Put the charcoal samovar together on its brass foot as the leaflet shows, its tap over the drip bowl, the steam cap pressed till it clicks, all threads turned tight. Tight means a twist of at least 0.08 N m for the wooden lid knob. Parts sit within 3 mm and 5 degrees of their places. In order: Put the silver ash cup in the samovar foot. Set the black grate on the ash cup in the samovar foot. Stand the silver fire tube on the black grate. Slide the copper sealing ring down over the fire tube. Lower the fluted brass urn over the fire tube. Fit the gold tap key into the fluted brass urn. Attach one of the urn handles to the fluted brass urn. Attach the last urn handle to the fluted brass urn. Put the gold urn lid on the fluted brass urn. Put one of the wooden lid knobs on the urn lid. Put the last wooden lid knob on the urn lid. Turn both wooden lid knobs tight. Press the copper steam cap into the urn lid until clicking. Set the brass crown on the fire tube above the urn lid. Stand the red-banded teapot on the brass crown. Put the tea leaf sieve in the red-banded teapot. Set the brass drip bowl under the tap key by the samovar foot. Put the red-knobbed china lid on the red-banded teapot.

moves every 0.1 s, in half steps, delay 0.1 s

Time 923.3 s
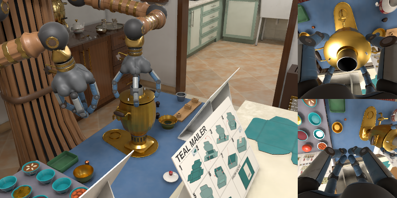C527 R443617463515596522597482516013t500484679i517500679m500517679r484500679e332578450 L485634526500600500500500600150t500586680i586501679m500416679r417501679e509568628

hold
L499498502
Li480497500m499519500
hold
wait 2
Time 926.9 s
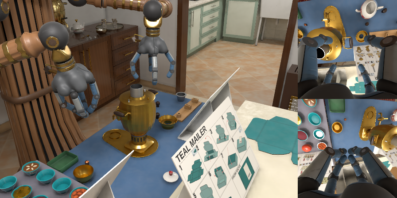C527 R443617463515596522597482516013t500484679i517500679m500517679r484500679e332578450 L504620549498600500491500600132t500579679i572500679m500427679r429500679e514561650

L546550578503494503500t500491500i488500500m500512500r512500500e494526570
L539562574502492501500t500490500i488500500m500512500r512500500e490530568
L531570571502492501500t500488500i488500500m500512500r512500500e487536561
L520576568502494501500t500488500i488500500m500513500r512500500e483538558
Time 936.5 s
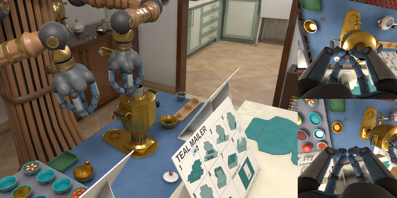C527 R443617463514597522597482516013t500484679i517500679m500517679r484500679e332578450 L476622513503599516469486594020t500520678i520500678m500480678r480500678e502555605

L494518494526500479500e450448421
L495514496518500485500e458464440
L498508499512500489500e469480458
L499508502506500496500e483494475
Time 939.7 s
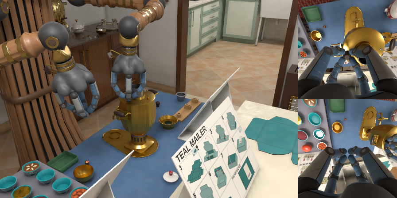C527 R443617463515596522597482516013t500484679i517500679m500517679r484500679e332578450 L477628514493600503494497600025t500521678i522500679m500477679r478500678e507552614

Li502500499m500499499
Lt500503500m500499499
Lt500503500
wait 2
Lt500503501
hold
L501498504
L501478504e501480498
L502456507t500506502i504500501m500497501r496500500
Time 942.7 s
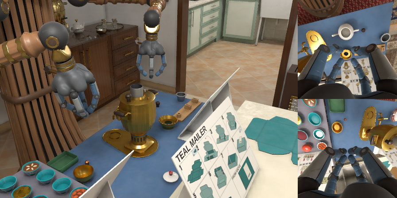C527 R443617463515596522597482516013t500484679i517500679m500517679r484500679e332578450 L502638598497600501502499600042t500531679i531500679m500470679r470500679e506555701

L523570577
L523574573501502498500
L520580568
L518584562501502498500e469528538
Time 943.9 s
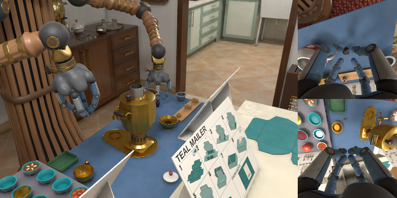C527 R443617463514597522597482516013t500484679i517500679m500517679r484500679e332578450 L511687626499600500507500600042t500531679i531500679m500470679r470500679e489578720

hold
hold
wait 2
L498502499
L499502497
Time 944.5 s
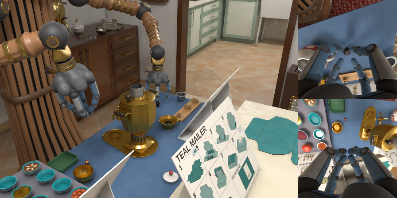C527 R443617463514597522597482516013t500484679i517500679m500517679r484500679e332578450 L511688626499600500507500600042t500531679i531500679m500470679r470500679e490578720

L499502497
hold
L498500499
hold
hold
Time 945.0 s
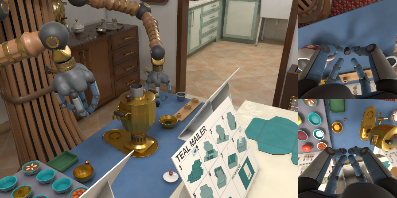C527 R443617463515597522597482516013t500484679i517500679m500517679r484500679e332578450 L511688625499600500507500600042t500531679i531500679m500470679r470500679e490579719

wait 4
L497518501
L497532501501500498500
L496532501
L497524501
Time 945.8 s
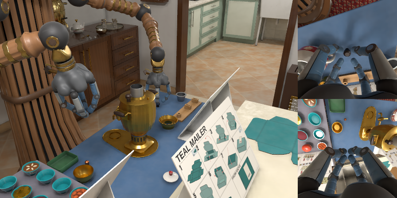C527 R443617463515597522597482516013t500484679i517500679m500517679r484500679e332578450 L510691625500600501507500600042t500531679i531500679m500470679r470500679e490581719

L499514502
hold
hold
Lt500495500i495500500m500505500r504500500
hold
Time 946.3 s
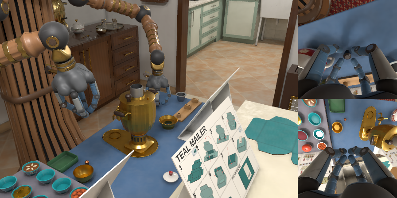C527 R443617463515597522597482516013t500484679i517500679m500517679r484500679e332578450 L510695625500600501507499600042t500531679i531500679m500470679r470500679e489582718

Lt500495500r504500500
Lt500495500i495500500m500505500r505500500
Lt500495500i495500500m500505500
Lt500495500i495500500m500505500r505500500
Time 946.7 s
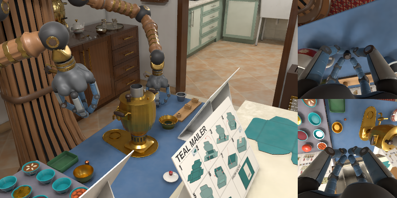C527 R443617463514597522597482516013t500484679i517500679m500517679r484500679e332578450 L510694625500600501507499600031t500525679i526500679m500474679r474500679e489582718

Lt500495500i495500500m500505500r505500500
Lt500499500i495500500m500501500r505500500
Lt500498499i498500499m500503499r501500499
Lt500494496i492500495m500509495r508500495
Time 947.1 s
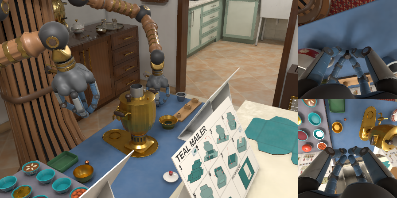C527 R443617463515597522597482516013t500484679i517500679m500517679r484500679e332578450 L510694625500600501507499600024t500521680i521500680m500478680r478500680e489582718

Lt500489494i486500491m500516491r514500492
Lt500487493i482500490m500519489r518500490
Lr517500491
hold
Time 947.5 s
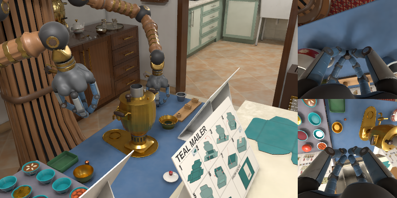C527 R443617463514597522597482516013t500484679i517500679m500517679r484500679e332578450 L510695625500600501507499600021t500520679i520500678m500479678r479500678e489582718

hold
L499476502
L499450504
L501430509498494499500e505454516
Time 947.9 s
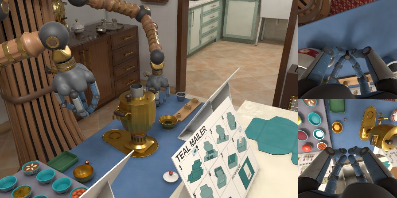C527 R443617463514597522597482516013t500484679i517500679m500517679r484500679e332578450 L510693625500600500507500600021t500520678i520500678m500479678r479500678e489581719

L502420507498490499500
L497408495500486500500
L492404474501484503500
L484408451501486503500
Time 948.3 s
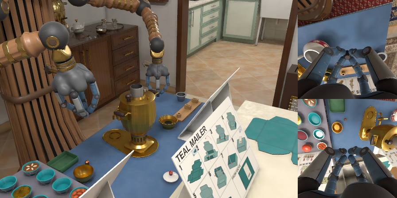C527 R443617463515597522597482516013t500484679i517500679m500517679r484500679e332578450 L511675626501600500500500600021t500520678i520500678m501479678r479500678e490572723

L481414435500488500500e541468452
L479424424500488500500e547472440
L477430417500488500500
L476436412499490502500
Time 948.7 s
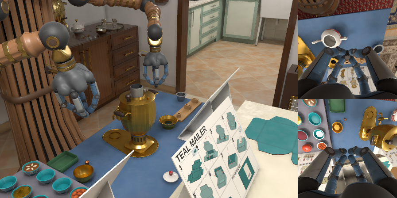C527 R443617463514597522597482516013t500484679i517500679m500517679r484500679e332578450 L508658615501600500491500600021t500520678i520500678m501479678r479500678e497565715

L477440410499492502500
L478446407500492500500e544484403
L478450405500492500500e541480400
L478452405500492500500i484499491m498517491r516501491e536480396
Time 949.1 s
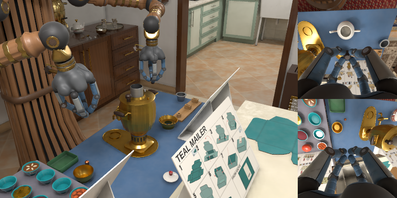C527 R443617463514597522597482516013t500484679i517500679m500517679r484500679e332578450 L503642593500600500483500599021t500520678i520500678m501479678r479500678e506562697

L479452403500492500500e531482399
L482454401498492499500e524484394
L482458401498492499500e519480397
L482460401498494499500e513478395
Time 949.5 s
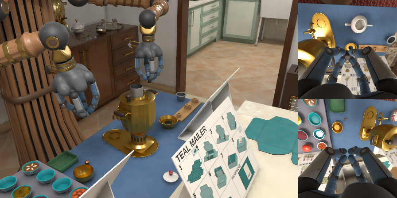C527 R443617463514597522597482516013t500484679i517500679m500517679r484500679e332578450 L499631572500600501477499597021t500520678i520500678m500479678r479500678e513558675

L484460402498494499500e507480395
L484462407497494501500e501480399
L488468414498494499500e497484411
L491476436498496499500e496484429
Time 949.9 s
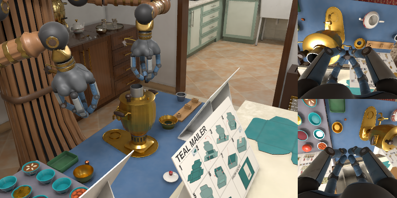C527 R443617463514597522597482516013t500484679i517500679m500517679r484500679e332578450 L495622550500600501472499596021t500520678i520500678m500479678r479500678e515554652

L494486460
L497492482
hold
hold
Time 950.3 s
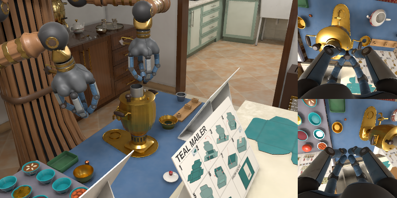C527 R443617463515596522597482516013t500484679i517500679m500517679r484500679e332579450 L494619539500600501470499595021t500520678i520500678m500479678r479500678e514551641

hold
hold
hold
hold
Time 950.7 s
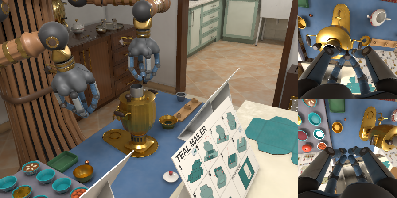C527 R443617463515596522597482516013t500484679i517500679m500517679r484500679e332579450 L494619539500600500470500595021t500520678i520500678m500479678r479500678e514551642

hold
L500502506
hold
hold
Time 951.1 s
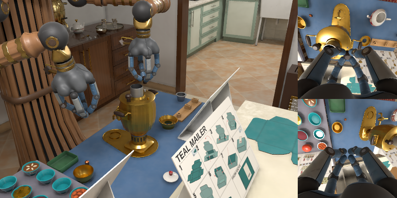C527 R443617463515596522597482516013t500484679i517500679m500517679r484500679e332579450 L494619540500600500470500595021t500520678i520500678m500479678r479500678e514551642

hold
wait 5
L500506506492498506500
L503514509484498511500
L508522515474500517500
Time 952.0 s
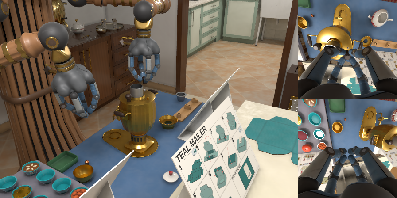C527 R443617463515596522597482516013t500484679i517500679m500517679r484500679e332579450 L494620540497600496469503595021t500520678i520500678m500479678r479500678e514553644

L507524517468500521500
L507524517468500521500
L506522515471500518500e483564572
L503516509479500512500
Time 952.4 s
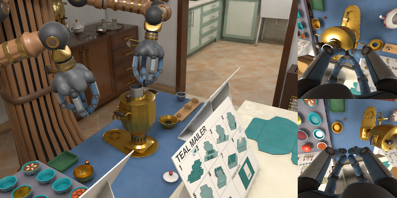C527 R443617463515597522597482516013t500484679i517500679m500517679r484500679e332579450 L495624542483595475468519593021t500520678i520500678m500479678r479500678e513568661

L502510507487500508500
L499510504492500506500
L499510502497500501500
L497508501503500497500
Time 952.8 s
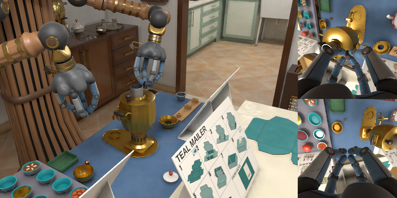C527 R443617463515596522597482516013t500484679i517500679m500517679r484500679e332578450 L495626542478591466467525591021t500520678i520500678m500479678r479500678e510576670

L496504499508500494500
L494500494519500487500
L490500491530500480500
L489500488535500476500
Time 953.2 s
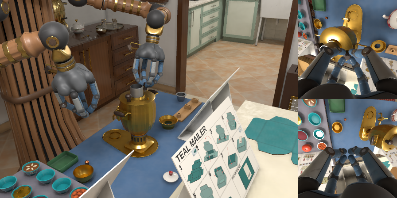C527 R443617463514597522597482516013t500484679i517500679m500517679r484500679e332578450 L495627542484596476468518593021t500520678i520500678m500479678r479500678e512572664

L489500488535500476500e509426394
L494500494522500484500
hold
L500500506501500498500
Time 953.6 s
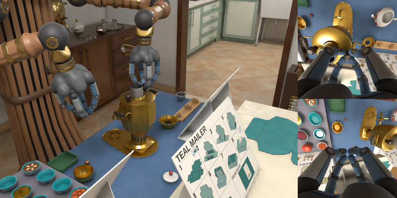C527 R443617462515596522597482516013t500484679i517500679m500517679r484500679e332578450 L494627540498600496470503595021t500520678i520500678m500479678r479500678e514559646

hold
hold
L496506499505500497500
L496508499508502494500
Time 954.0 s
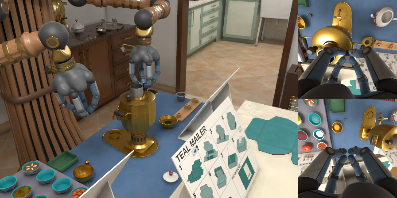C527 R443617463515597522597482516013t500484679i517500679m500517679r484500679e332578450 L494627540498600496470504595021t500520678i520499678m500479678r479500678e514558646

L498506499506514496500
L499502502503526499500
L499502504500530500500m500518490r516501491
R502500507 L499502504500530500500t500491495i488499494m500514493r512501494
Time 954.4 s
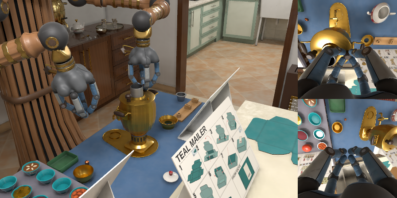C527 R443617463515596522597482516013t500484679i517500679m500517679r484500679e332578450 L493628540501600500482500598021t500520678i520499678m500479678r479500678e514557642

R515500526499494497500 L499502504500518500500t500497499i496500498m500505498r504500498
R529500547497486497500 L499498502t500501500i501500500m500499500r499500500
R544498571497478497500 L499482504t500501500i501500500m500499500r499500500e501482496
R554498587496474494500 L501466504498500499500t500498499i499501499m500502499r501500499
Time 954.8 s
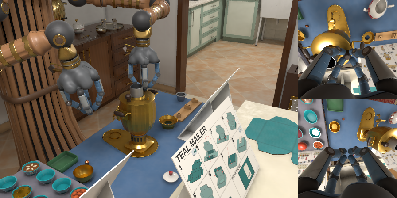C527 R447617469514597522595481523013t500484679i517500679m500517679r484500679e335579450 L493628540500600500493500600024t500521679i521499679m500478679r478500679e514557642

R558500594496470492500e573494503 L503472505492500504500t500495497i493501497m500508496r507500497
R556502594496470492500e577490504 L502490507484500511500t500491496i488501495m500513494r512500495
R556502592494470492500 L503502509478500516500t500490495i485500492m500516492r515500492
R559502591494470492500 L505504512475502517500t500504502i504500502m500496502r496500502
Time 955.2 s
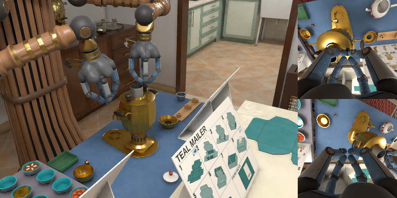C527 R460617489514597522587477544013t500484679i517500679m500517679r484500679e350578450 L494623540495600492493508599009t500515676i514500675m500486675r485500675e514556647

R557504590496472492500 L503504509479500514500t500507504m500492505r493500505
R554506585497474495500e582496520 L502502507486500510500t500504504i506500505m500494505r494500505
R543512569497478495500e566494517 L499500502492500506500t500499501i500500502m500500502r501500502
R532516550497484495500e546498515 Lt500497499i497500499m500504498r504500498
